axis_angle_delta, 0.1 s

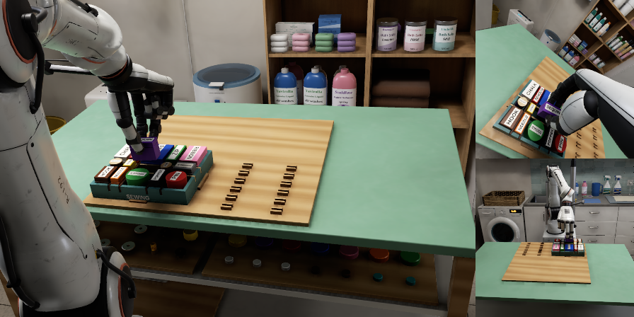R 520 120 115, 2 -2 -100, 100 -1 2, 24, tips 21 42 176, 33 86 178, 9 88 177, -14 58 81, -31 58 73. Base. Camera -332 -343 559, 84 26 -47, 25 -97 -8

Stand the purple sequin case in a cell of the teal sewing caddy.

position: 0.1 0.1 -0.1; rotation: 0.49 0.85 0.19 0.9; gripper: 0.9; thumb: 0.2 1.5 -0.4; index: -0.1 -0.9 -0.3; middle: 0.0 -0.5 -0.2; ring: 0.0 0.2 -0.1; little: 0.0 0.1 -0.1
base: 0.0 0.0 0.0
